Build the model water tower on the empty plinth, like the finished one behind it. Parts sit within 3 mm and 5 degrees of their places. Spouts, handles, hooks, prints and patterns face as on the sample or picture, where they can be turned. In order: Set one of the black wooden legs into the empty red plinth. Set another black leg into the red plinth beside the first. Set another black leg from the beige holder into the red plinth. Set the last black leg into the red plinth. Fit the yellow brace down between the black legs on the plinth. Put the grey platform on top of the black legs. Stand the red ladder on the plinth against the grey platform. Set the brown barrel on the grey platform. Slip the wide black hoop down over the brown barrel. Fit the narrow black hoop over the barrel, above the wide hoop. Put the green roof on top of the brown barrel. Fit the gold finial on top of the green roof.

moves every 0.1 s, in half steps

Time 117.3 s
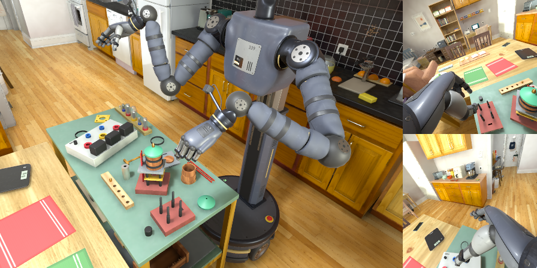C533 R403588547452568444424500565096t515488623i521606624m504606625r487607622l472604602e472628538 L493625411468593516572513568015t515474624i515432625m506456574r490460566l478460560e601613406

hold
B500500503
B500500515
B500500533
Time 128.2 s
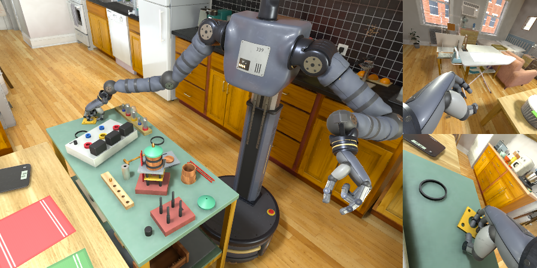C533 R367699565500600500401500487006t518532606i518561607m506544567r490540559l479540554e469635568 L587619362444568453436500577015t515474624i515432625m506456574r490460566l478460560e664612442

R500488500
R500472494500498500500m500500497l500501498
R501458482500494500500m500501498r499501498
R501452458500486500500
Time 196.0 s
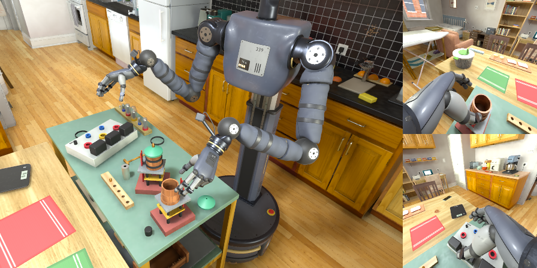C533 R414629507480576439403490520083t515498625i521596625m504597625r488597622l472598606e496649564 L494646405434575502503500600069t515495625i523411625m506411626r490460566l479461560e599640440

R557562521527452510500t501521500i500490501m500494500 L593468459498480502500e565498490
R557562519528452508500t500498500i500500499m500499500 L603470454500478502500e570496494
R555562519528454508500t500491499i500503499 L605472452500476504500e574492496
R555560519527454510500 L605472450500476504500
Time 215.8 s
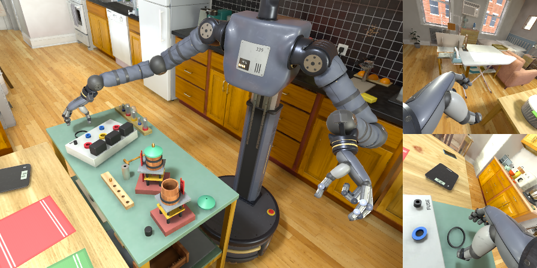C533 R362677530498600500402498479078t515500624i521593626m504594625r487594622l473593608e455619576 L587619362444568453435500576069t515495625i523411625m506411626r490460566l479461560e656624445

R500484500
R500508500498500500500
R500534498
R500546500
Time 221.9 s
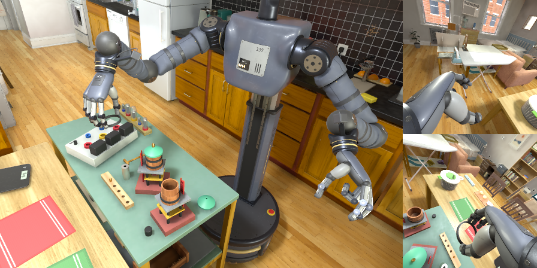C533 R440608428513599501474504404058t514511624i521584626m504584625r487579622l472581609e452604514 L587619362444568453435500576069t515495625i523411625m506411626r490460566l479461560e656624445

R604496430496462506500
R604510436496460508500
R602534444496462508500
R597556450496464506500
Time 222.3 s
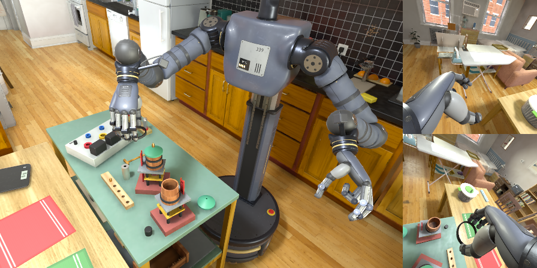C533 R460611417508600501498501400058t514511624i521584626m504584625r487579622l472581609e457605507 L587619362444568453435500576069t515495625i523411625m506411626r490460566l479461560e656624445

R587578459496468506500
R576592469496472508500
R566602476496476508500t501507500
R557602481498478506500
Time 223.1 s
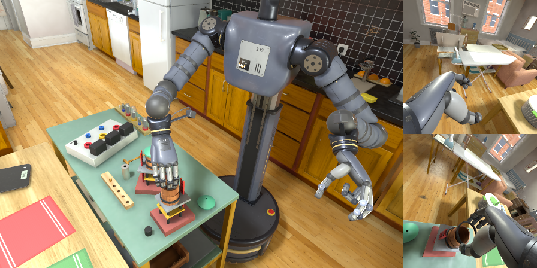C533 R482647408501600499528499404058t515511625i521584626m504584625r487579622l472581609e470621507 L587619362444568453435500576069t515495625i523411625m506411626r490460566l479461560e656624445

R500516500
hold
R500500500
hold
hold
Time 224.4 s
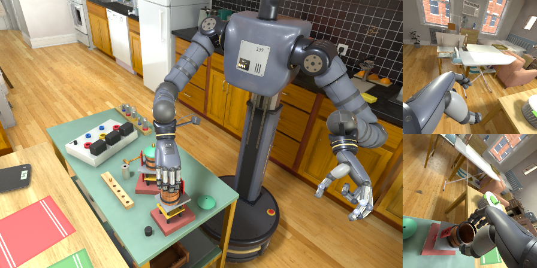C533 R483651408493600497528499404058t515511625i521584626m504584625r487579622l472581609e471623508 L587619362444568453435500576069t515495625i523411625m506411626r490460566l479461560e656624445

R494504500502500492500
R496506500505500486500
R498510498503500488500
R500514500500500492500
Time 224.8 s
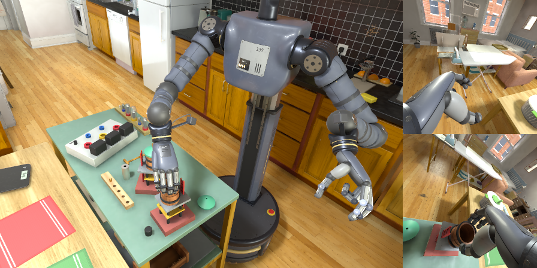C533 R483652408500600499528499404058t515511625i521584626m504584625r487579622l472581609e471623508 L587619362444568453435500576069t515495625i523411625m506411626r490460566l479461560e656624445

R502520500
R502524500
R502522500
R500516502
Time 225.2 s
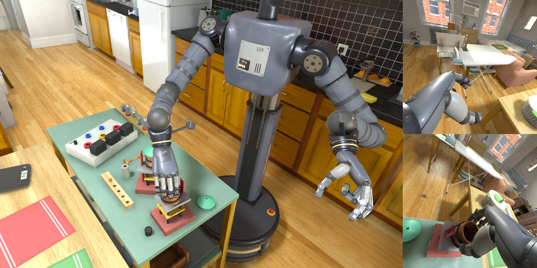C533 R483657408501600500528499404058t515511625i521584626m504584625r487579622l472581609e472624508 L587619362444568453435500576069t515495625i523411625m506411626r490460566l479461560e656624445

hold
R500504500
R500502500
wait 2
Rt501511499i499494499m501496500
Rt501509500i499495500m500497500
Rt500503500i500499500m500499500
Rt500499500i500501500m500501500r500501500l500501500
Rt500497500i500502500m500502500r500503500l500503500
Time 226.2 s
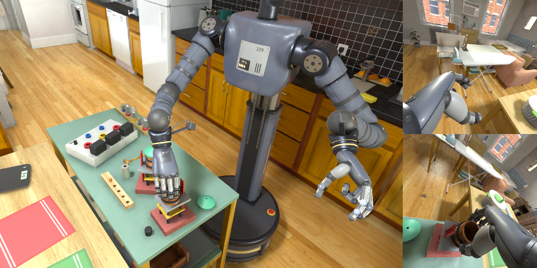C533 R483657408501600499528499404060t515510625i521585626m504585625r487579622l472581609e472625509 L587619362444568453435500576069t515495625i523411625m506411626r490460566l479461560e656624445

Rt500496500i500503500m500503500r500504500l500504500
Rt500496500i500504500m500505500r500505500l500505500
R500498500t500492500i500507500m500506500r500512500l501509499
Ri500505500m500505500
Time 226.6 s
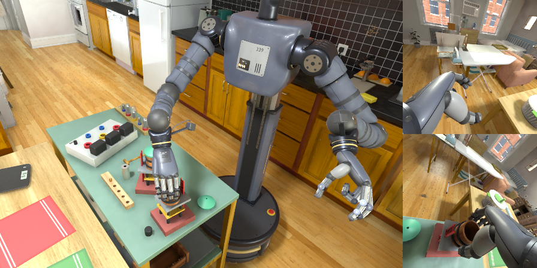C533 R483657408501600499528499404074t515502625i521592626m504592625r487591622l472592608e472625509 L587619362444568453435500576069t515495625i523411625m506411626r490460566l479461560e656624445

hold
Rl500503499
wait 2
R500490500
R500478500
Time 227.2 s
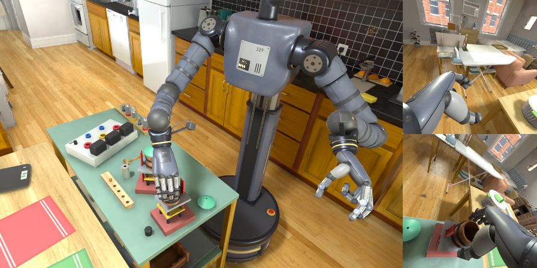C533 R483657408501600500528499404077t515501625i521592626m504593625r487593622l472594607e472624509 L587619362444568453435500576069t515495625i523411625m506411626r490460566l479461560e656624445

R498460500
R498450502
R500456500e485480491
R500472500
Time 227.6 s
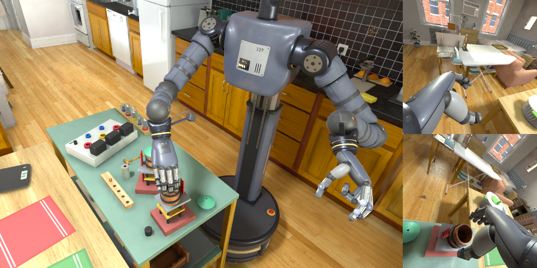C533 R483648408501600499527499404077t515501625i521592626m504593625r487593622l472595607e470621507 L587619362444568453435500576069t515495625i523411625m506411626r490460566l479461560e656624445

R500486500
R500496502
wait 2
Ri500501500
Rt500499500i499503500m500494499r500499500
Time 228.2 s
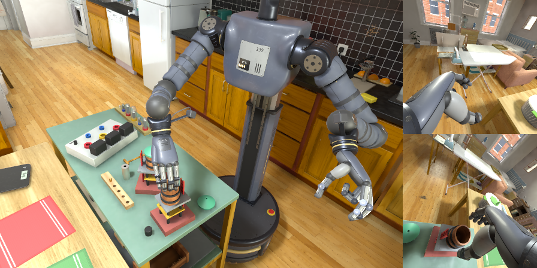C533 R483646408501600499528499404077t515501625i521592626m504593625r487593622l472595607e469620507 L587619362444568453435500576069t515495625i523411625m506411626r490460566l479461560e656624445

R500500500t501495500i498507500m500477491r500482497l501492502
Rt501490499i496510499m501456470r501457481l503468500
Rt500489499i495509498m502460456r502451457l507447479
Rm502477464r503468453l505455457
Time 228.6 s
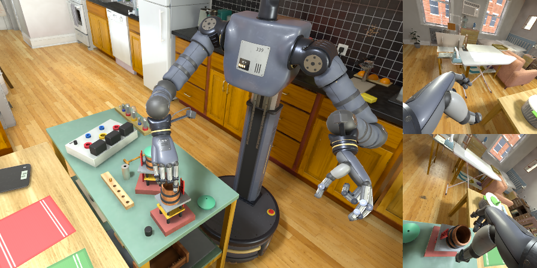C533 R483646408501600499528499404070t515491624i517603625m505550596r488550601l476559606e469620507 L587619362444568453435500576069t515495625i523411625m506411626r490460566l479461560e656624445

Rl503480455
Rm500498493l500498476
Ri500501500m500500495r500500497l500502491
Rt500508501i500496501r500501495l500501497
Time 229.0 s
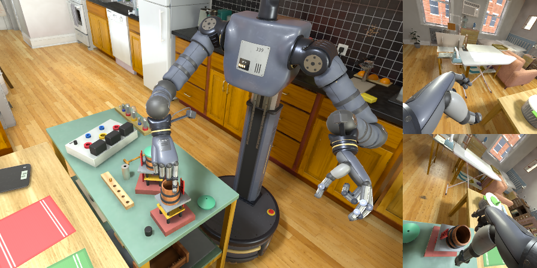C533 R483646408501600499528499404071t515488623i515605624m506543576r490539570l479538562e469620507 L587619362444568453435500576069t515495625i523411625m506411626r490460566l479461560e656624445

R506500508500502498500t500509501r500501496
R513500517500506496500t500507501i500493501
R524502534498512492500t500504501i500493501r500500499l501500499
R535504548497520486500t500509502i500488502m500500498r500500497l501500498
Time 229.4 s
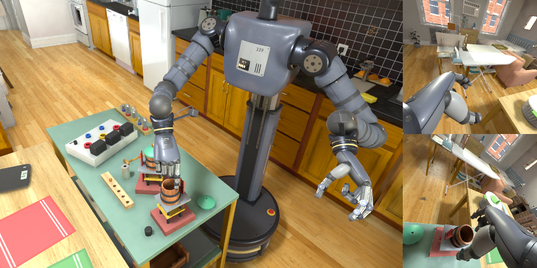C533 R486646412504600499523498403058t515497625i515597625m506543574r490540566l479539560e469623510 L587619362444568453435500576069t515495625i523411625m506411626r490460566l479461560e656624445

R548508563495528480500t500500499i500499500m500500501r500500499l501500500
R556514571496534474500t500498499m500500501r500500501
R556526573496538470500i500505499m500500501l500500501
R550534567494542468500
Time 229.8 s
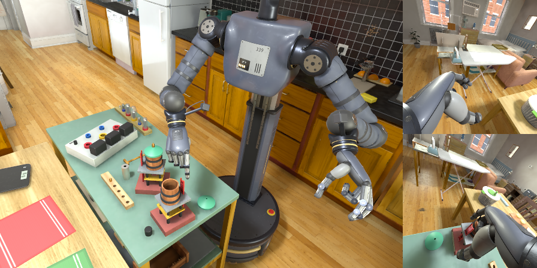C533 R497649426521597492498493400057t515498624i515596626m506543575r490540566l479539560e474636526 L587619362444568453435500576069t515495625i523411625m506411626r490460566l479461560e656624445

R543544555494544468500
R534552542494544468500
R526564530494542468500
R517576517494542470500
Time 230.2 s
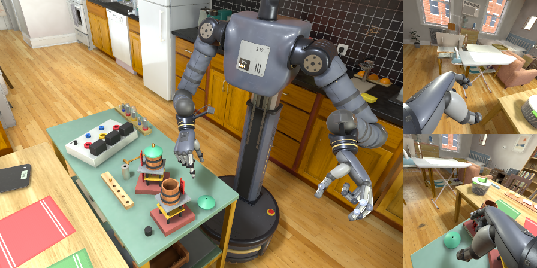C533 R505660435540589478465493407058t515497624i515597625m506543574r490540566l479539560e488647544 L587619362444568453435500576069t515495625i523411625m506411626r490460566l479461560e656624445

R508588500496540472500e567524546
R501594486496536474500e545512525
R505586478497526482500e518504507
R513572477497516490500e500500494
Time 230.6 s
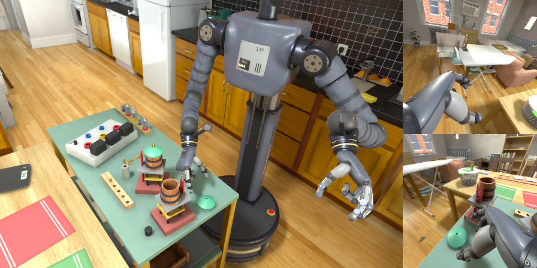C533 R507678433548580465442499419058t515497624i515597625m506543574r490540566l479539560e498650550 L587619362444568453435500576069t515495625i523411625m506411626r490460566l479461560e656624445

R515548481498508496500e493498490
R511528489e495498490
R506512494
hold
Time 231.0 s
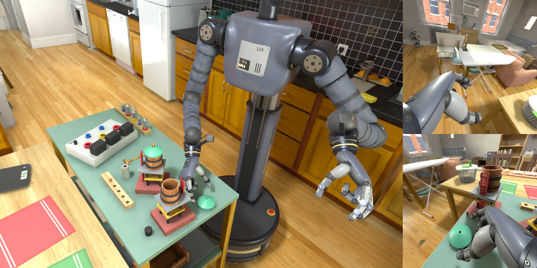C533 R509686430548579462439500421058t515497624i515597625m506543574r490540566l479539560e497650548 L587619362444568453435500576069t515495625i523411625m506411626r490460566l479461560e656624445

R500500500
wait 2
R504506496
R508514492
R515524489
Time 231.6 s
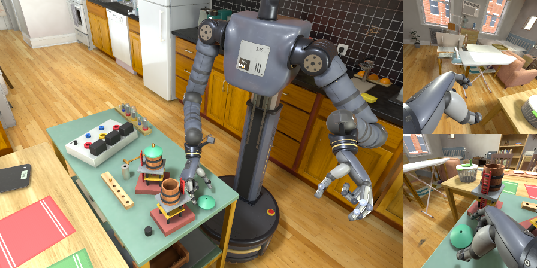C533 R510687429548579462439500421058t515497624i515597625m506543574r490540566l479539560e498650547 L587619362444568453435500576069t515495625i523411625m506411626r490460566l479461560e656624445

R519530487
R517528489500500498500
R510520493
R504508494
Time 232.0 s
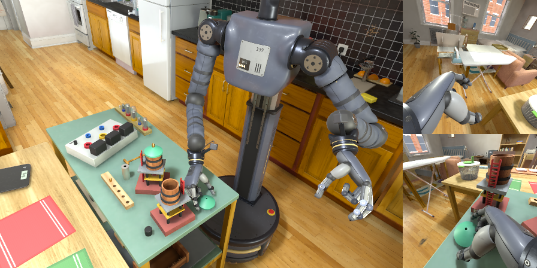C533 R514693427549579462439500421058t515497624i515597625m506543574r490540566l479539560e501651545 L587619362444568453435500576069t515495625i523411625m506411626r490460566l479461560e656624445

R502502498
hold
Rt500505500i500496500
Rt500512500i500488500
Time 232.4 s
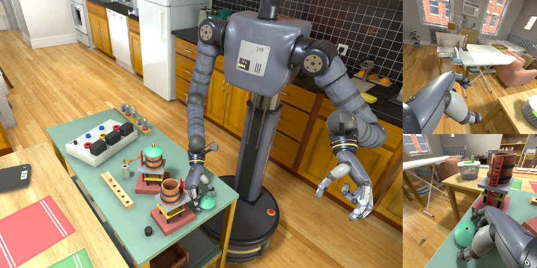C533 R514693426549579462439500421053t515500624i515594626m506543574r490540566l479539560e501651545 L587619362444568453435500576069t515495625i523411625m506411626r490460566l479461560e656624445

Rt500502500i500499500
Rt500507500i500495500m500500498r500500499l500500499
Rt500504500i500496500m500500499
Ri500497500m500500501r500501500l500499500
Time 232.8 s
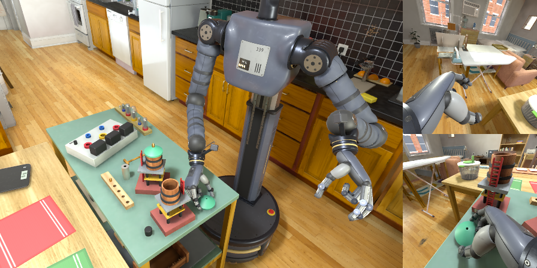C533 R514693426549579462439500421044t515507624i515588626m506543573r490540566l479539559e501651545 L587619362444568453435500576069t515495625i523411625m506411626r490460566l479461560e656624445

Rt500501500m500500501
Rt500505500i500496500m500500499r500500499l500500499
Rt501509500i501490500m500500497r500500497l501501498
Rt501511500i501488500m500500497l501501497
Rm500500497r500500497
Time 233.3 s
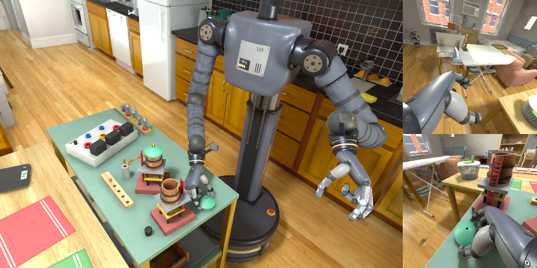C533 R514693427549579462439500421042t515508624i515587626m506544571r490541563l479539557e501651545 L587619362444568453435500576069t515495625i523411625m506411626r490460566l479461560e656624445

Rt500513500i501489500m500500497r500500497l501500498
Rm500500497r500500497l500500498
Rt500512499m500500497r500500497l500500498
hold
Rm500500497r500501497l500501498
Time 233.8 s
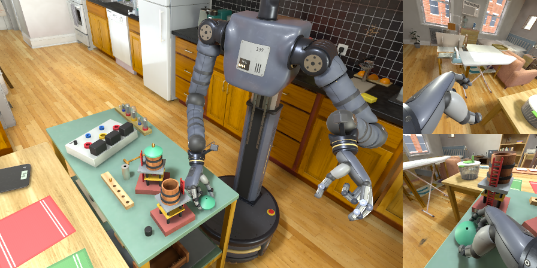C533 R514693427549579462439500421042t515508624i516587626m506544567r490540559l479539554e501651545 L587619362444568453435500576069t515495625i523411625m506411626r490460566l479461560e656624445

R500490500
R500476500i500488500m500500497l500501498
R496454500m500501498r499501498l500501498
R492434498e466494496
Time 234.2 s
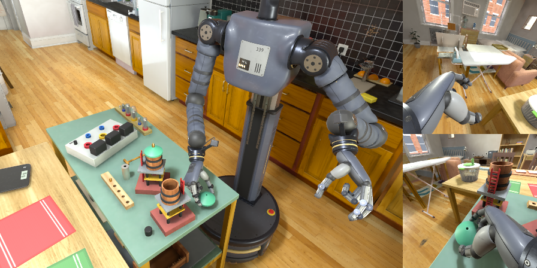C533 R513686426549579462439500421042t515508624i515587626m506544564r490542557l478541552e501651545 L587619362444568453435500576069t515495625i523411625m506411626r490460566l479461560e656624445

R486408493500498500500e439484486
R483390489e435480476
R479382487e448478469
R477380487500498500500e456478461
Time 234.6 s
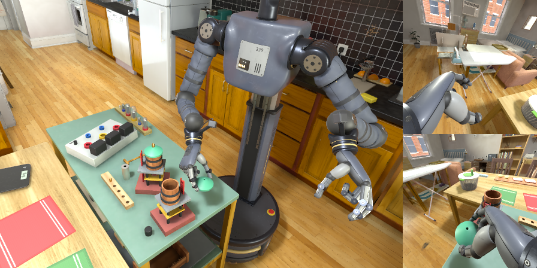C533 R509663424549579463439500421042t515508624i515587626m506545563r490542556l478541551e489647540 L586619362444568453435500576069t515495625i523411625m506411626r490460566l479461560e656624445

R471380484e457474453
R463386480500496500500
R455406475
R448430473500496500500
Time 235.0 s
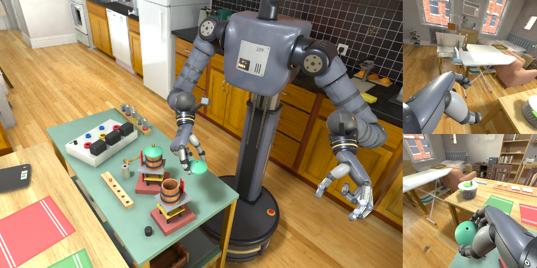C533 R501641419550579464441500419042t515508624i515587626m506545563r490542556l478541551e480641530 L587619362444568453435500576069t515495625i523411625m506411626r490460566l479461560e656624445

R440464468500496500500
R430488464500496500500
R428502462500496500500
R434508464500496500500
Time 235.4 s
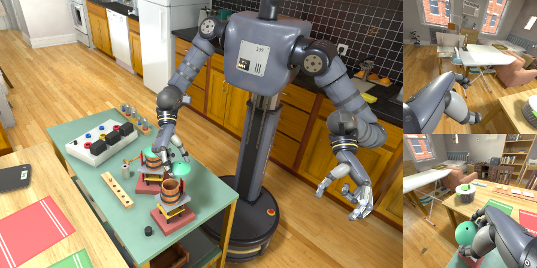C533 R486639411551579466444501417042t515508624i515587626m506545563r490542556l478541551e472633522 L587619362444568453435500576069t515495625i523411625m506411626r490460566l479461560e656624445

R452528473
R469544484
R486542495498500500500
R498530500
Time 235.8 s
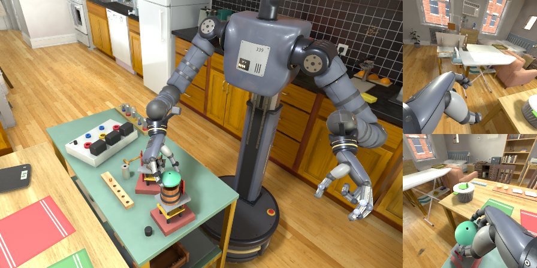C533 R482646408552578466445500417042t515508624i515587626m506545563r490542556l478541551e472633522 L587619362444568453435500576069t515495625i523411625m506411626r490460566l479461560e656624445

R500516500
R500506500
hold
hold
hold
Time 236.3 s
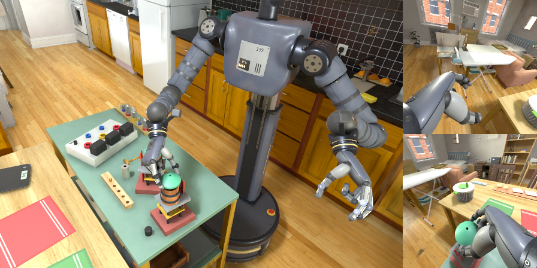C533 R482648408551579465444500417042t515508624i515587626m506545563r490542556l478541551e473634523 L587619362444568453435500576069t515495625i523411625m506411626r490460566l479461560e656624445

R502506500502500500500
R502512500
R502514500
R500512500
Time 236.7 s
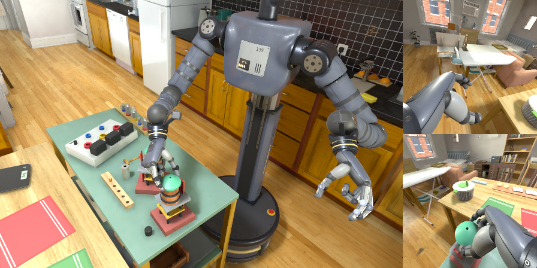C533 R482650408551579466445501417042t515508624i515587626m506545563r490542556l478541551e473634523 L587619362444568453435500576069t515495625i523411625m506411626r490460566l479461560e656624445

R500512500
R500510502
R500506502
hold
R500502500
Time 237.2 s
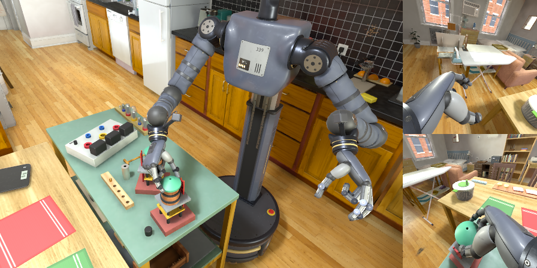C533 R482652408551579466444500417042t515508624i515586626m506545563r490542556l478541551e474635523 L587619362444568453435500576069t515495625i523411625m506411626r490460566l479461560e656624445

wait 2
Rt500516499i501484499m500501499r500501500
R500500500t500513499i501487499m500500499
Rt500504500i500496500m500499500
Rt500499500i500501500m500499501r500499500
Rt500498500i500502500
Rt500497500i500503500
Rt500496500i500504500
Rt500492500i500507500m500500505r500500503l500500503
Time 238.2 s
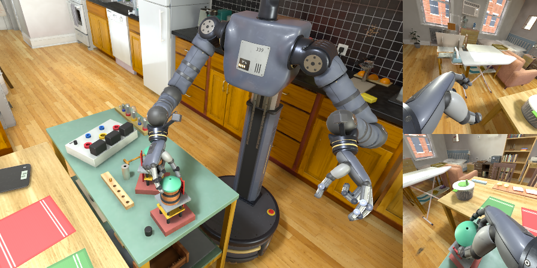C533 R482652408551579466445501417049t515504624i515591625m506544564r490542556l478541551e474635523 L587619362444568453435500576069t515495625i523411625m506411626r490460566l479461560e656624445

Ri500505500m500500506r500499504l500499503
Rm500500506r500499507l501498506
Rm500500506
Rr500500504l500500503
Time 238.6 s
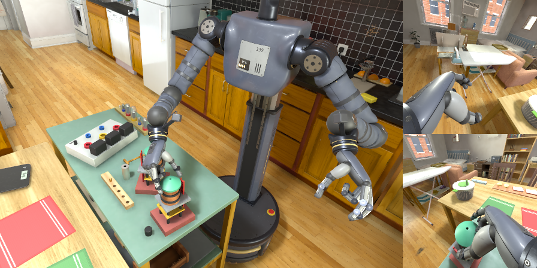C533 R482652408551579466444501417056t515498624i515595625m506544572r490540563l479539557e474635523 L587619362444568453435500576069t515495625i523411625m506411626r490460566l479461560e656624445

Rr500500502l500500502
Rm500500501r500500502l500500502
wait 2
R498490502
R494476504
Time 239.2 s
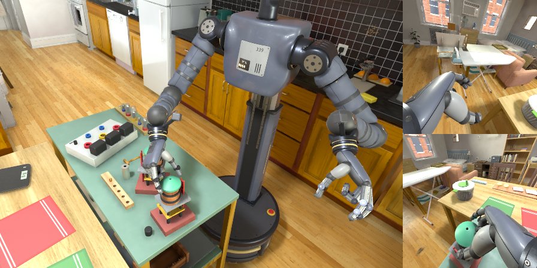C533 R481649409551579466444500417056t515498624i515595625m506544574r490540566l478539559e473634523 L587619362444568453435500576069t515495625i523411625m506411626r490460566l479461560e656624445

R490460505
R489448509t500505500i500496500
R485434511t500512500i500488500
R483426511t500512500
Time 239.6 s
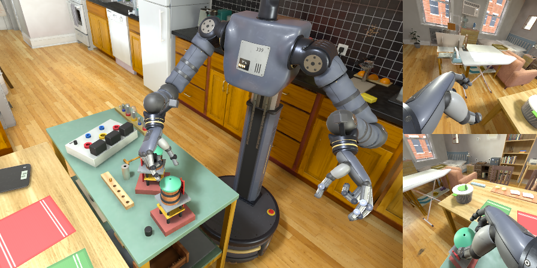C533 R479638410551579466444500417044t515506624i515587626m506544574r490540566l478539559e470632523 L587619362444568453435500576069t515495625i523411625m506411626r490460566l479461560e656624445

R479440515t499512500i500489500
R473462518502500500500t499511500i500489500
R463490524502500502500t500510500i500488500
R450510533502502502500t500509500i500488500
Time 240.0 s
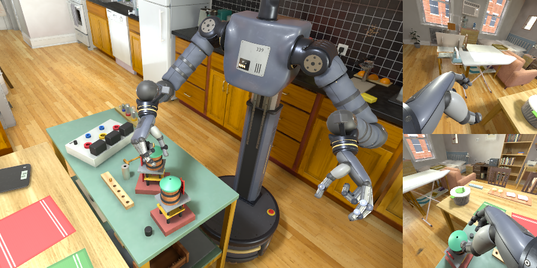C533 R472632415550580467444501417024t515519624i515573626m506544574r490540566l478539559e466628523 L587619362444568453435500576069t515495625i523411625m506411626r490460566l479461560e656624445

R435528544502502502500t500509500i500494500
R419534555502502504500t500499500
R410540561504502504500t501507498i501489497m500500499r500500499l501500499
R408544563504504504500t500502500i500498500m500500501r500500501l501500500
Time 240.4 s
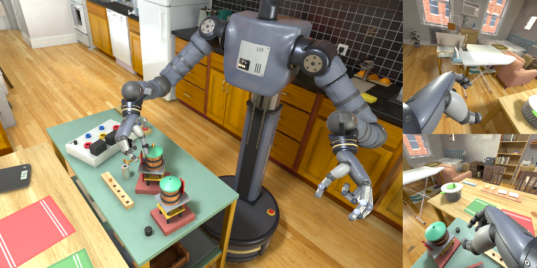C533 R454640426548582467443501418013t515525624i516564624m506544573r490540565l479539559e461628535 L587619362444568453435500576069t515495625i523411625m506411626r490460566l479461560e656624445

R408550561504504504500t501507499i501494499m500499500r500499500
R410554561502502504500t501513497i502489497m500500497r500500497l500500498
R414560559502502504500t500499500i500503500m500500501r500500501l500500501
R416566557504504504500m500500501r500500501l500500501
